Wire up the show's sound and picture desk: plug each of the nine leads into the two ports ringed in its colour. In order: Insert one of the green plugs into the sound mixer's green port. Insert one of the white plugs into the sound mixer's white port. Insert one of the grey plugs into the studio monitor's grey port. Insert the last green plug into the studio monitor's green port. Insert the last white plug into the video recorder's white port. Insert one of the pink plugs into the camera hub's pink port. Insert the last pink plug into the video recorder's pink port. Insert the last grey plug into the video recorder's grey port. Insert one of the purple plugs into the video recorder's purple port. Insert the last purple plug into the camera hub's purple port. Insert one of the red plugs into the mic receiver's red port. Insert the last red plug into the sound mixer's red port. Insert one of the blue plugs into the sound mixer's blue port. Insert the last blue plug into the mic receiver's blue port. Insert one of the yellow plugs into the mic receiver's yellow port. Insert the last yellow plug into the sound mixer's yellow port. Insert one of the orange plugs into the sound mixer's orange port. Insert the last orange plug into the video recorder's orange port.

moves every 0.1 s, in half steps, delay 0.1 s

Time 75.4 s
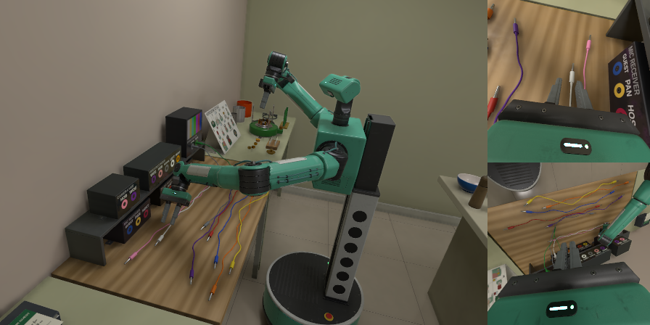C525 R527587590478593471474466410005e560566692 L437686494482571432403500526028e515618476

L498506503502500501500
hold
L502498504500500500500
hold
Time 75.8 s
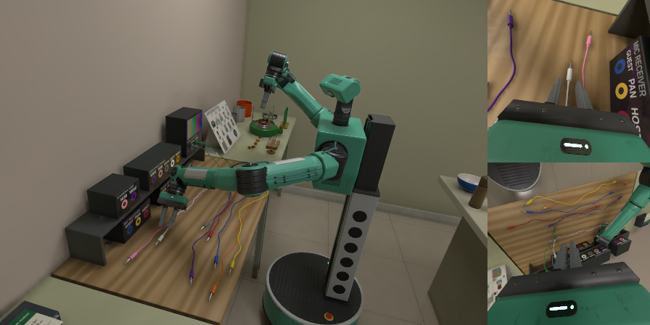C525 R528587590478593471475466410005e560566692 L436688494482571432403500525028e515618477

hold
hold
hold
L502494504
hold
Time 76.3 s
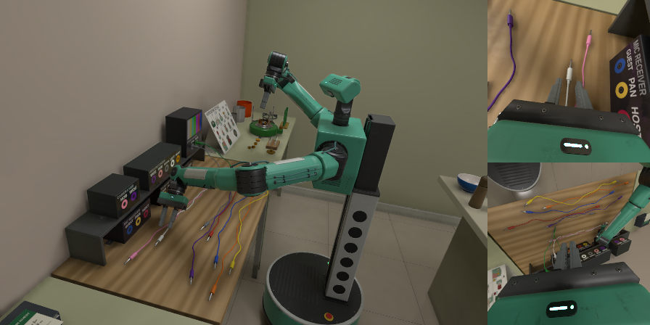C525 R527587590478593471475466410005e560566692 L436688495482571432403500525028e515618477

hold
hold
L500502490
L496508478500498500500
L493516468
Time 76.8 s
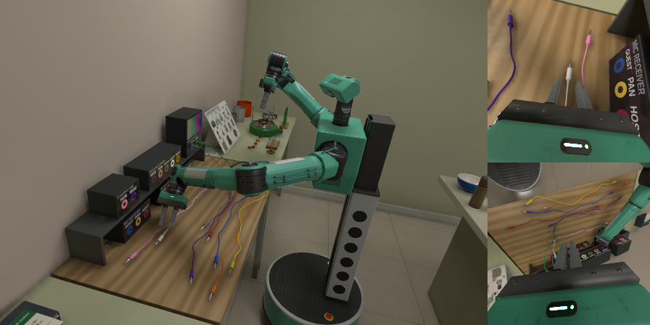C525 R527587590478593471475466410005e560566692 L435688493482571432403500525028e515619477

L491520467500498500500
L495522472
L498520482
L501510491
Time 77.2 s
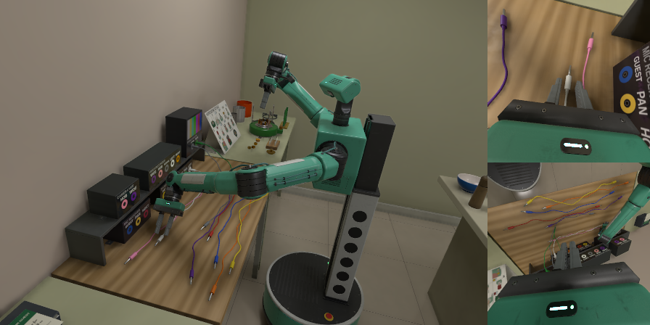C525 R527587590478593471475466410005e560566692 L433693487483571431403500524028e515621476

L501504496
hold
L502498501
hold
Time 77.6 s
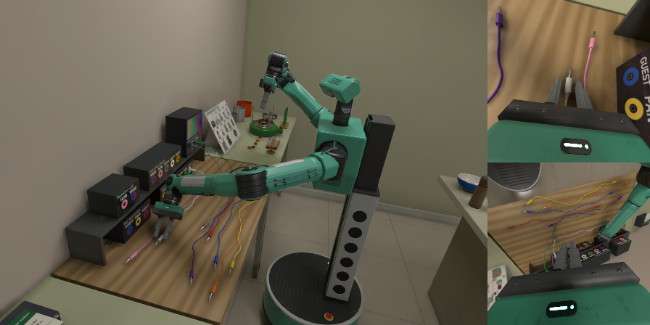C525 R527587590478593471475466410005e560566692 L433694486483571431403500524028e515622476

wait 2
L503500502
L503504502
L502506501
L503506500
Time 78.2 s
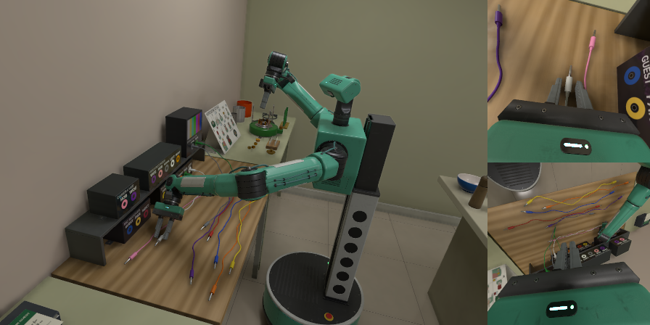C525 R527587590478593471475466410005e560566692 L433695486483571431403500524028e515622476

L502496501
hold
hold
hold
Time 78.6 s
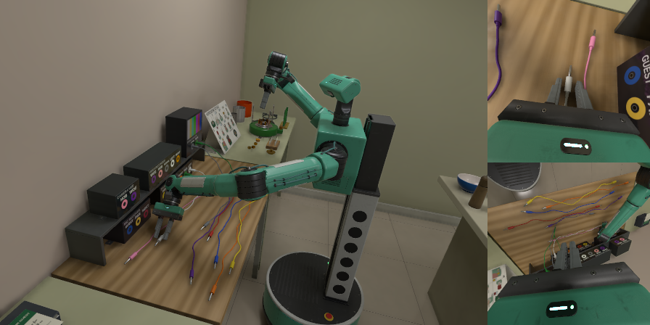C525 R527587590478593471475466410005e560566692 L433695486483571431403500524028e515622476

hold
hold
L502498501500500500472
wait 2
L504496501
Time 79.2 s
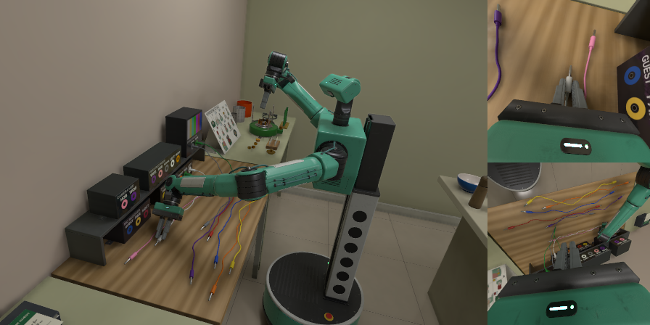C525 R527587590478593471475466410005e560566692 L433695486483571431403500524012e515622476

hold
hold
hold
hold
L509484504
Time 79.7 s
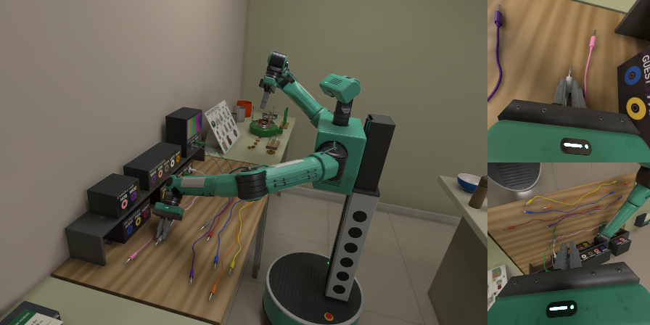C525 R527587590478593471475466410005e560566692 L433695486483571431403500524011e515622476

L516466509499502502500
L530434516499514502500
L541406524500528500500
L549392537500542500500
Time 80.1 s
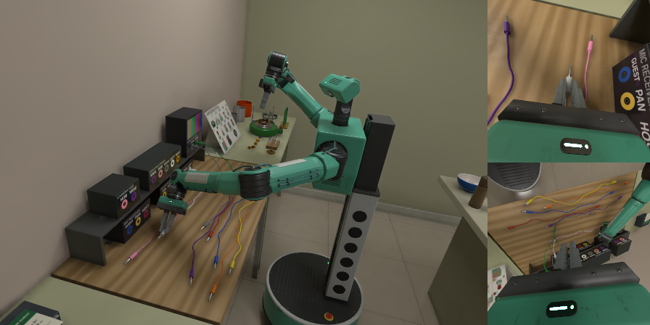C525 R527587590478593471475466410005e560566692 L438684489476571433406500534010e521617469

L549394552500552500500
L546410574500558500500e544466458
L543426594500558500500
L539448611498558499500
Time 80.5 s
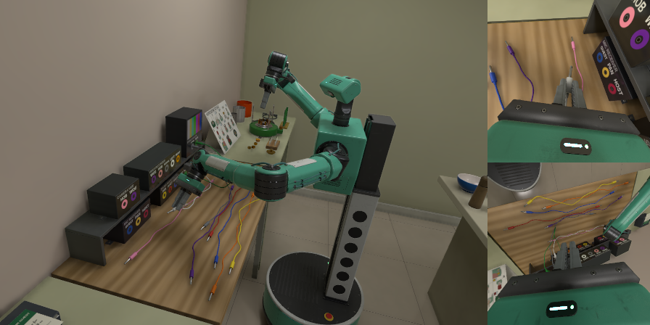C525 R528587590478593471475466410005e560566692 L448665504452571448426500568011e530610459

L535462623500560500500
L535472627500560500500e491482513
L535474630500558500500
L537474631500558500500
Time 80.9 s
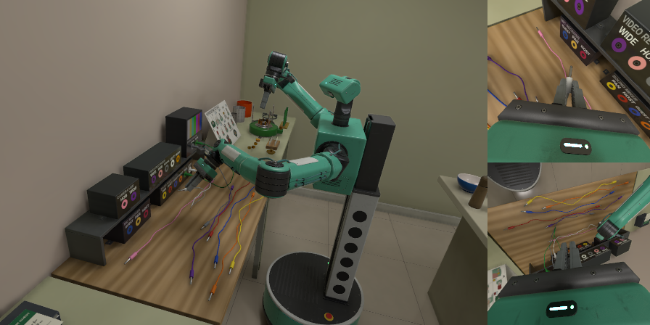C525 R527587590478593471475466410005e560566692 L455658529435570472461500592011e529607461

L535476630500560500500e479488527
L522478631500560500500e475486529
L501482630500560500500e469486537
L462492613501554498500e467494540
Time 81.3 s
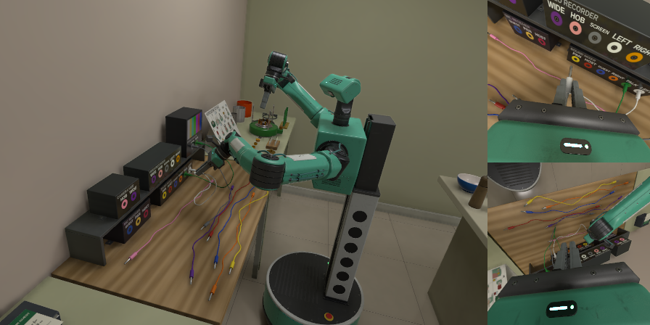C525 R528587590478593471475466410005e560566692 L459654556429570501503501600011e524604467

L429500590503546500500e467498543
L418506557502530501500
L426508531
L451504514
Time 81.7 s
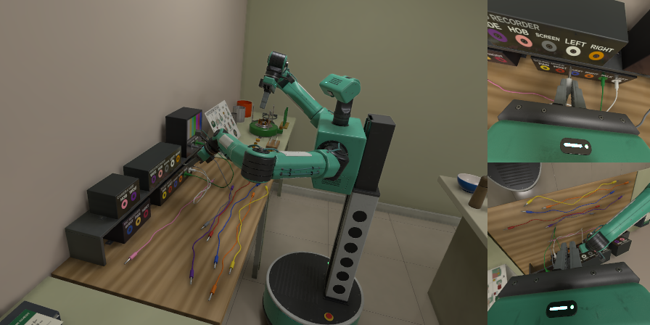C525 R527587590478593471475466410005e560566692 L444655570432571517525501597011e518604475

L474500506
L490498503
hold
hold
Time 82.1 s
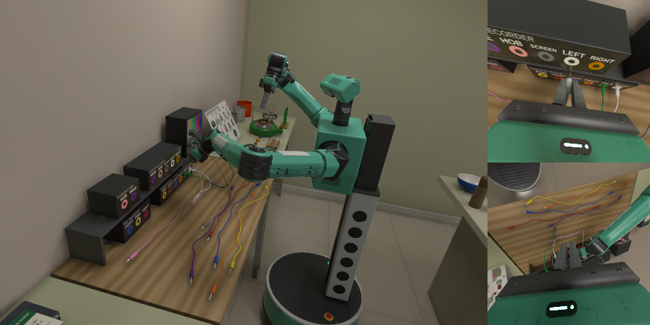C525 R527587590478593471475466410005e560566692 L440656571431570518525500597011e516604477

hold
hold
hold
L503498500
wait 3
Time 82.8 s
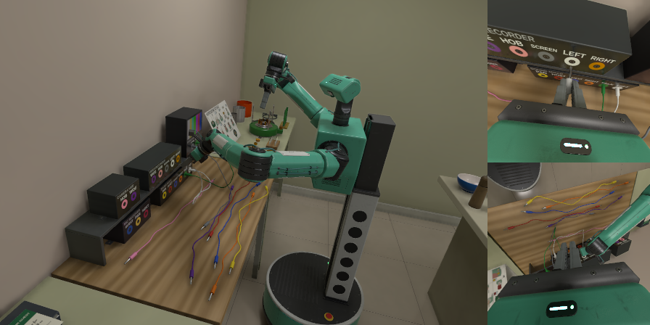C525 R527587590478593471475466410005e560566692 L440656570431570518525500597011e516605477

L502498501
L496498502
L492498501500502500500
L490498503
L490498503500500500500
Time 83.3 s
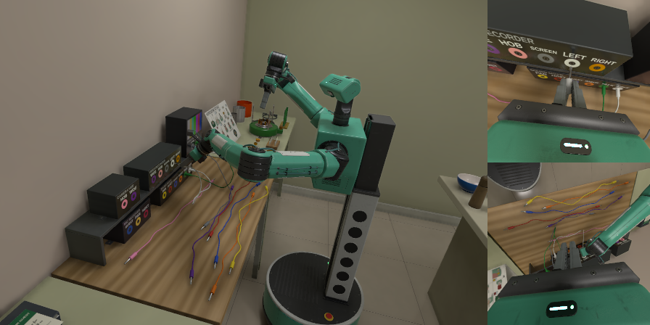C525 R527587590478593471475466410005e560566692 L438656571432571518526500597011e516605477

L491496506
L492496504
hold
hold
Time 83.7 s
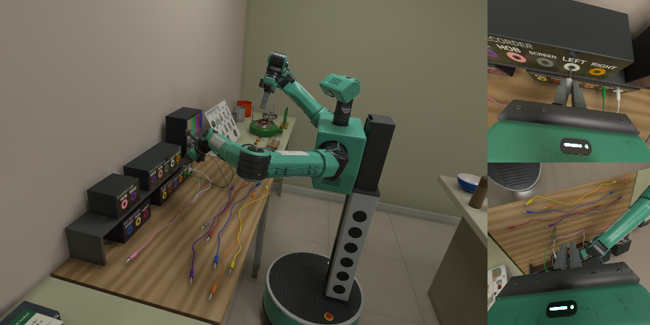C525 R527587590478593471475466410005e560566692 L436656571432571518526500597011e515605479

L495498504
L487498505
L478496507
L473496508500498503500
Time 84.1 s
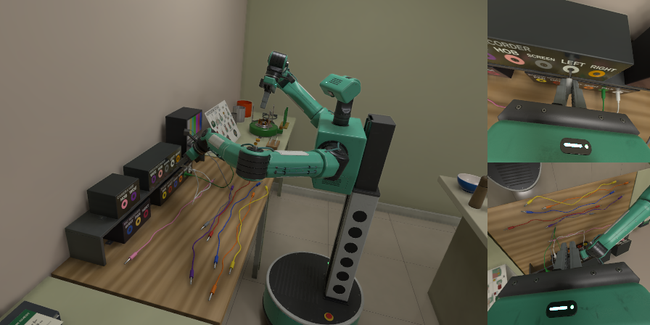C525 R527587590478593471475466410005e560566692 L434656572432571518526500597011e514605480

L473496508
L470496508
L474496506501500506500
hold
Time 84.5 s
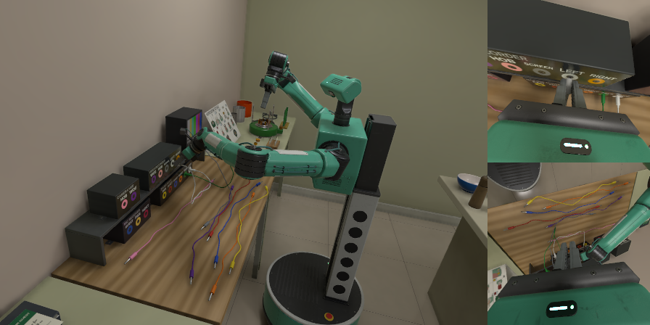C525 R528587590478593471475466410005e560566692 L430656573432571518525500597011e513605483

hold
hold
L486498502
L483498503
L482498504
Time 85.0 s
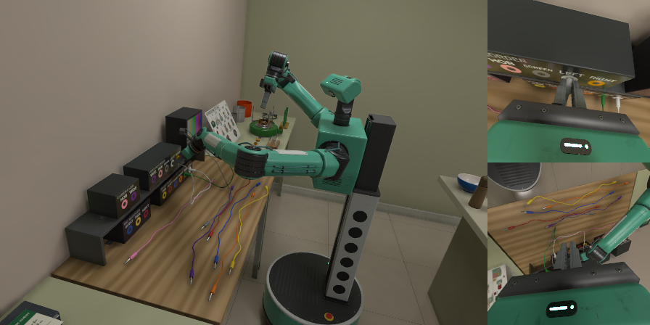C525 R528587590478593471475466410005e560566692 L430656573432571518525500597011e512606483

hold
L483498503
hold
L486498502
L496498499
L507498497500500503500e505496493
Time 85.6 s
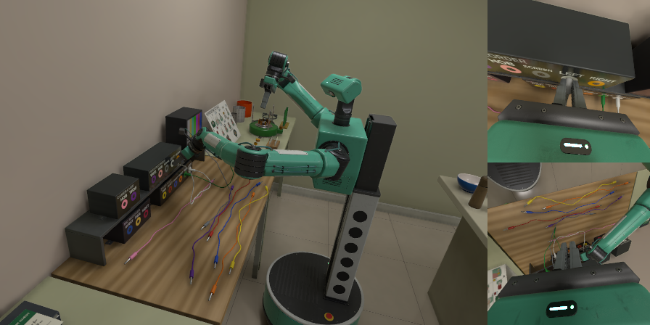C525 R528587590478593471475466410005e560566692 L430656573432571518525500597011e513606483

L510498497
hold
hold
hold
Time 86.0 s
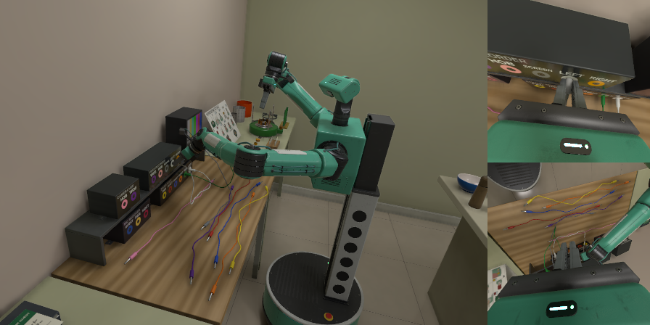C525 R527587590478593471474466410005e560566692 L430656573432571518526500597012e513605482

L504496501
hold
hold
hold
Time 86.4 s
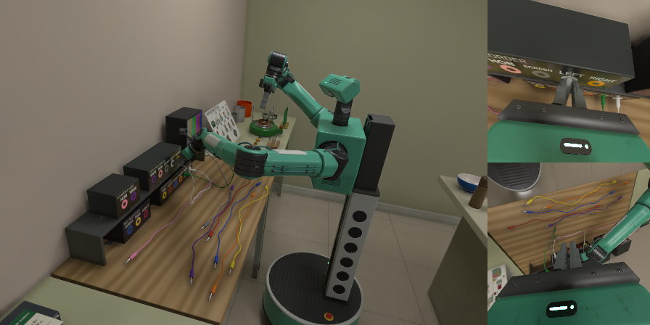C525 R527587590478593471475466410005e560566692 L430656573432571518526500597012e513605482

L504496501
hold
hold
hold
L503498502
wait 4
L504498501500500500516
hold
hold
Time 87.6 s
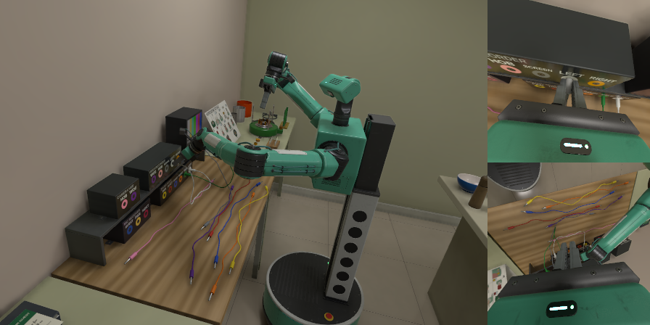C525 R527587590478593471475466410005e560566692 L430656573432571518525500597024e513605483

L502496501
L508494499
L525490493
L551484487
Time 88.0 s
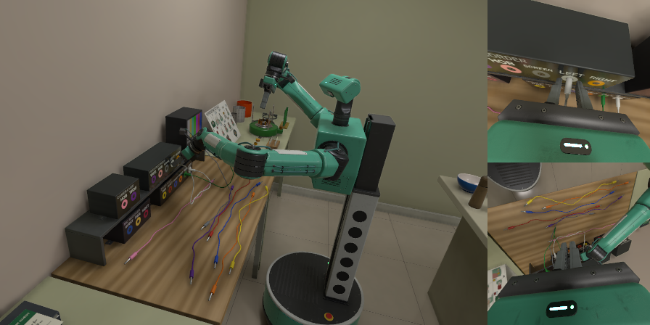C525 R527587590478593471475466410005e560566692 L431656573432571518525500597028e514605481

L581478479500498500500
L600482466500492500500e535492451
L601494447500480500500e536494452
L577504422500470500500
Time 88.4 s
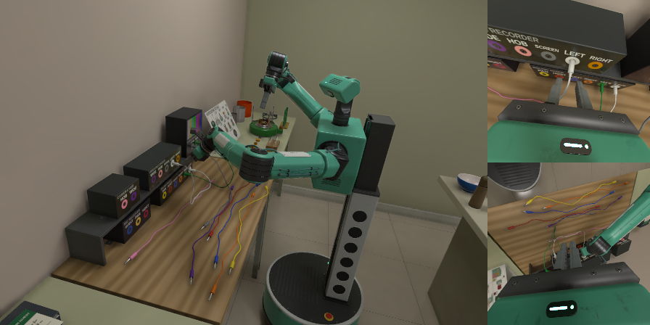C525 R528587590478593471475466410005e560566692 L448653567431570516522500598028e521604471

L538512397498464499500
L504514380498460499500
L486516375498460499500e538516456
L479514375500460500500e537512462
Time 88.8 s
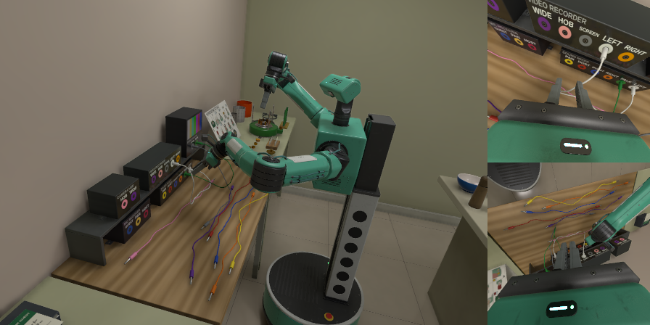C525 R527587590478593471475466410005e560566692 L454655545429570497496500600028e530608460

L477512376500460500500e533514467
L476512378500460500500e530514472
L478514379498460499500
L478514379500460500500
